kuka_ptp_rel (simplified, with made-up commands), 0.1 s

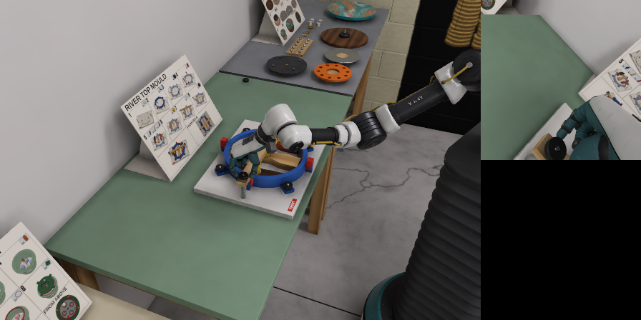R joints 34 35 75 7 -81 38, 540 -558 116, 0 0 -100, 65 -76 0, 18, tips 15 24 124, 15 70 126, 6 44 70, -10 42 62, -22 41 56. Torso joints 371. Base. Camera 1229 200 970, -53 -59 -61, -74 67 -1

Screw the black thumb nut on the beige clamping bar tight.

GRIP(14.3)
SET_thumb({thumb_x -5.4, thumb_y 3.0, thumb_z 0.1})
SET_index({index_x 5.7, index_y -3.0, index_z 0.1})
